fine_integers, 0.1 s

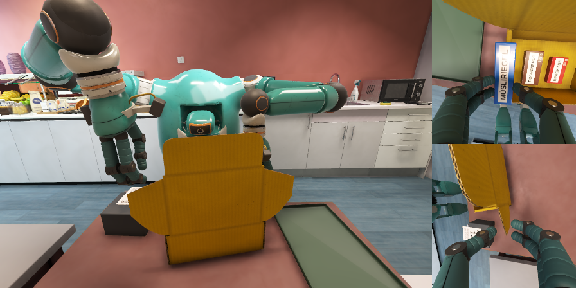R 537 -162 1057, -19 13 -97, 97 -12 -20, 24, tips 0 -21 145, 12 20 147, -12 20 147. L 427 110 923, 6 -1 -100, 0 -100 1, 28, tips 0 22 145, 12 -22 146, -12 -22 146. Base. Camera 889 -68 1212, -94 15 -31, 17 99 -3
53733,-16165,105679,-21991,-19185,805,2380,0,-2107,14514,1151,1983,14652,-1151,1984,14652,42705,10973,92332,31343,-13,904,2762,0,2249,14492,1151,-2232,14613,-1152,-2214,14614,0,0,0

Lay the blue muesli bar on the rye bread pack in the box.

53732,-16174,105683,-21989,-19181,793,2367,0,-2049,14543,1152,1996,14693,-1152,1996,14693,42374,5655,92032,31296,-65,897,1293,0,1382,14254,1152,-1529,14438,-1151,-1574,14463,-9,-14,0
